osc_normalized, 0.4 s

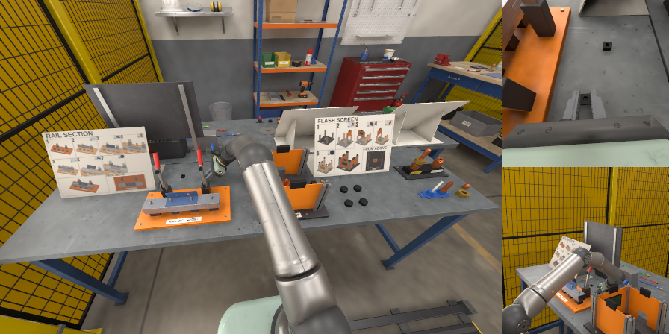R 672 277 17, -8 70 -71, 99 11 0, 17. Base. Camera 15 138 658, 74 -10 -67, -14 -99 0

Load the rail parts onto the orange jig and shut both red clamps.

[-0.003, -0.039, 0.258, 0.011, -0.001, -0.209, 0.82, 0.000, 0.000, 0.000]
